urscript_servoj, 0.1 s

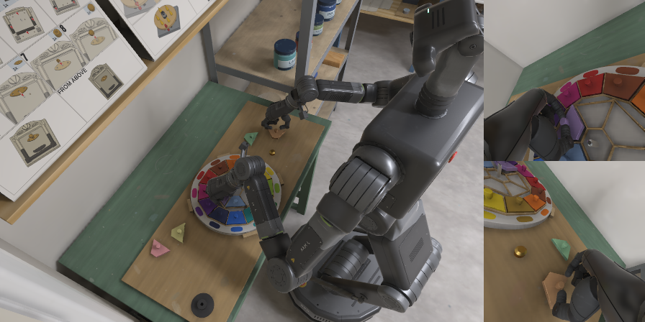R joints 31 24 -47 102 35 -69 8, 450 -43 35, 0 0 -100, 74 67 0, 15, tips 18 26 106, 17 68 108, 6 44 74, -10 40 66, -21 39 59. L joints 4 30 -14 122 -2 -99 61, 391 319 48, 0 0 -100, -74 -68 0, 2, tips 18 -34 106, 19 -58 108, 6 -45 63, -10 -42 56, -22 -42 50. Torso joints 387. Base. Camera -84 637 1051, 43 -39 -82, -73 -68 -6
servoj([0.5483, 0.4163, -0.8143, 1.7825, 0.6059, -1.2006, 0.1378]) # right
rq_move(216) # right
set_thumb([0.018, 0.026, 0.106]) # right
set_index([0.017, 0.068, 0.108]) # right
set_middle([0.006, 0.044, 0.074]) # right
set_ring([-0.010, 0.040, 0.066]) # right
set_little([-0.021, 0.039, 0.059]) # right
servoj([0.0719, 0.5275, -0.2381, 2.1235, -0.0315, -1.7214, 1.0619]) # left
rq_move(249) # left
set_thumb([0.018, -0.034, 0.106]) # left
set_index([0.019, -0.058, 0.108]) # left
set_middle([0.006, -0.045, 0.063]) # left
set_ring([-0.010, -0.042, 0.056]) # left
set_little([-0.022, -0.042, 0.050]) # left
set_torso([0.387])
set_base([0.000, 0.000, 0.0000])

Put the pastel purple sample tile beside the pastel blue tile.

servoj([0.5327, 0.4132, -0.8213, 1.7608, 0.5945, -1.1696, 0.1289]) # right
servoj([0.0669, 0.5282, -0.2369, 2.1207, -0.0315, -1.7145, 1.0633]) # left
rq_move(255) # left
set_thumb([0.018, -0.038, 0.103]) # left
set_index([0.020, -0.052, 0.105]) # left
set_ring([-0.010, -0.043, 0.056]) # left
